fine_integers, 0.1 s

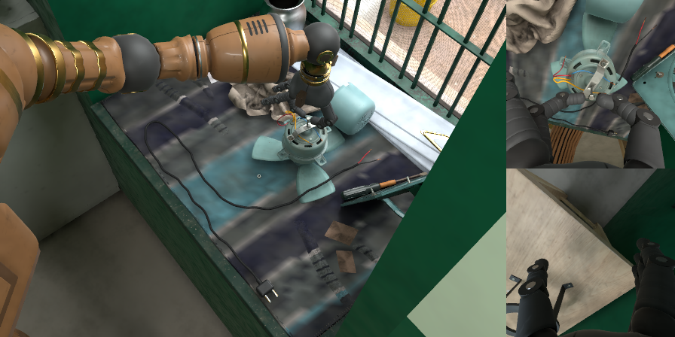R 579 -237 276, 0 0 -100, 0 100 0, 126, tips 0 -75 145, 23 74 147, 0 74 147, -23 74 147. L 486 619 168, 0 0 -100, 87 -50 0, 13, tips 0 17 129, 23 -102 129, 0 -15 130, -23 -102 129. Camera 445 -69 1093, -6 51 -86, 99 11 0
57930,-23653,27570,-2,-31409,5,12610,0,-7529,14510,2303,7361,14675,0,7361,14675,-2303,7361,14675,48604,61898,16833,-27201,-15718,43,1343,0,1650,12914,2303,-10246,12916,0,-1463,13012,-2303,-10250,12933

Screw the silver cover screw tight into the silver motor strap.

57917,-23650,27579,-8,-31413,9,12610,0,-7528,14510,2303,7361,14675,0,7361,14675,-2303,7361,14675,48589,61837,16836,-27155,-15800,45,518,0,1152,12914,2303,-10237,12925,0,-1063,13112,-2303,-10246,12947
